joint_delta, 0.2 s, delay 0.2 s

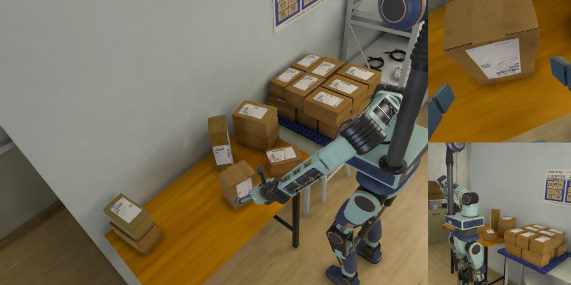R joints -106 65 -37 101 -24 28 119, 333 436 887, 69 -14 -71, -19 -98 0, 138. Torso joints 449. Base. Camera -332 1011 2027, 60 -41 -68, -67 -72 -16

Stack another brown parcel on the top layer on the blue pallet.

R527555490491493434508500 B500500500
